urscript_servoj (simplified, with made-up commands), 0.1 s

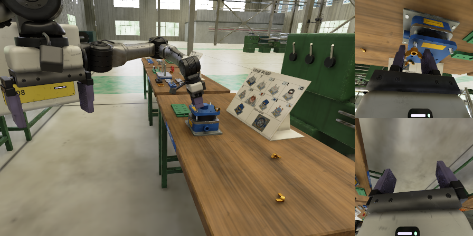R joints 105 26 -88 94 -76 98 -110, 519 -77 1131, 0 0 -100, 0 -100 0, 94. L joints 75 107 -84 127 73 -78 -99, 301 555 966, 14 22 -97, -84 54 0, 39. Torso joints 305. Camera 911 -175 1256, -66 66 -36, 70 72 2
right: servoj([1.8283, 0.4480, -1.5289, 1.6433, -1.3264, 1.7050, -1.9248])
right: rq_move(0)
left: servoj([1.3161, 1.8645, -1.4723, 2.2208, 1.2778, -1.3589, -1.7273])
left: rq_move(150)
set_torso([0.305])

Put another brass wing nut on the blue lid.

left: servoj([1.3103, 1.8632, -1.4786, 2.2244, 1.2613, -1.3516, -1.7180])
left: rq_move(253)
